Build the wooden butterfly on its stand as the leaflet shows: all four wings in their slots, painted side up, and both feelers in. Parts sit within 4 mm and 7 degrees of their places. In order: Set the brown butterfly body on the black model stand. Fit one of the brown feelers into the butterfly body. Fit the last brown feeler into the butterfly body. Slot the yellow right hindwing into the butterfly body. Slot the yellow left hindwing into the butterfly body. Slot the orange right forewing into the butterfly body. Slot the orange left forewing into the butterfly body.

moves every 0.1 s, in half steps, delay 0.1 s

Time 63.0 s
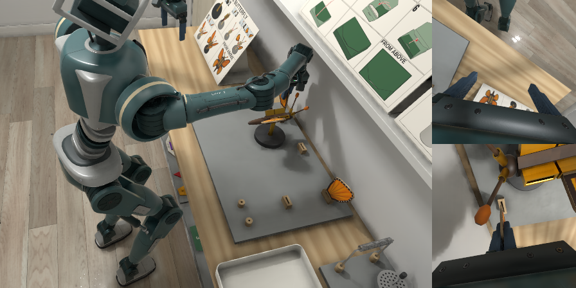C547 R590718526499599514407503464004e550660455 L478683563500600500438500578110e410637594

R491458491514434482500
R492462493515430480500
R494464492514430478500
R494466492513430476500
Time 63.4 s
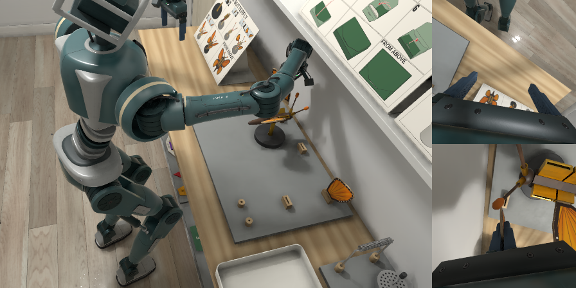C547 R587708524503597525439522424004e552657441 L478683563500600500438500578110e410637594

R494468492512432474500e504488461
R495468494511432473500
R497470493511432471500
R496470491512432468500
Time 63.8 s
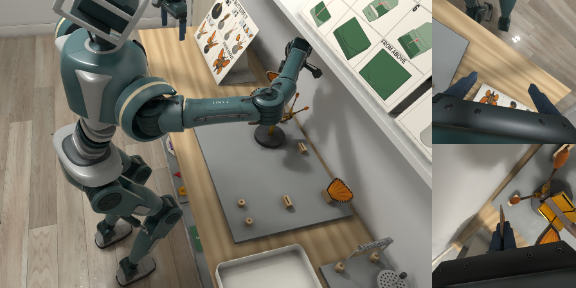C547 R586701523506594534484535408004e553655435 L478683563500600500438500578110e410637594

R496472491511434466500
R497474493510434464500
R497474493509434463500
R497474493509436463500
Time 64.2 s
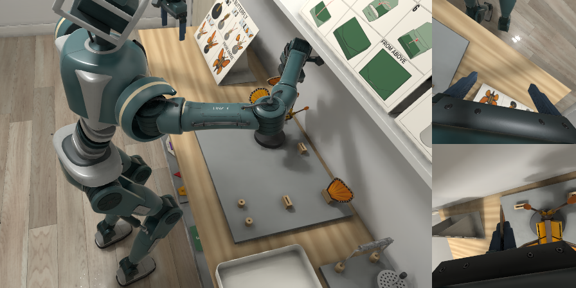C547 R585694521510588547546538420004e552656424 L478683563500600500438500578110e410637594

R496476491508438461500
R496476491507438457500
R497476493506440455500
R497476493506440455500
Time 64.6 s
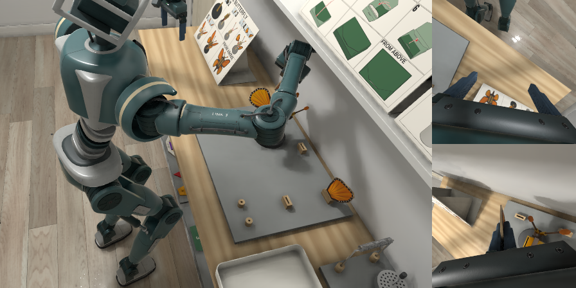C547 R585689519512582556586519453004e552658418 L478683563500600500438500578110e410637594

R498476490507442453500e495502469
R498478490506442451500e495504469
R498478490506444451500e494504474
R498480490505446449500
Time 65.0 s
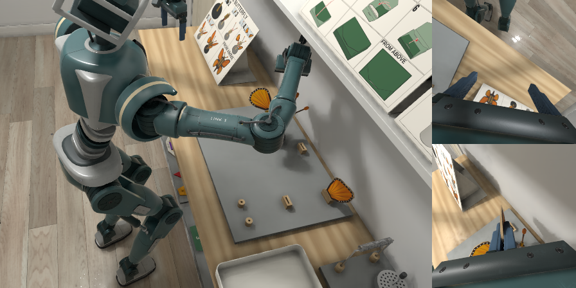C547 R584684517514575565599486495004e550659411 L478683563500600500438500578110e410637594

R498478490504446447500
R498478490503446446500
R498480490503450446500
R498480490504450443500
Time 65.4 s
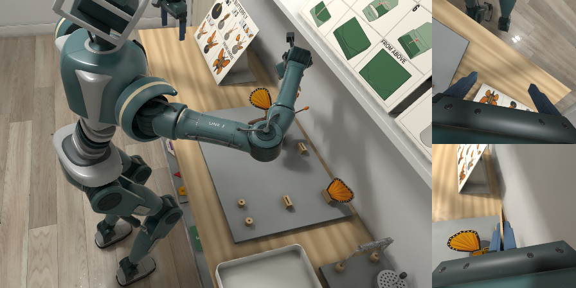C547 R583679515515567572580448532004e549661406 L478683563500600500438500578110e410637594

R499480487503452441500
R498480486503452441500
R498480486503454441500
R499482487503456439500
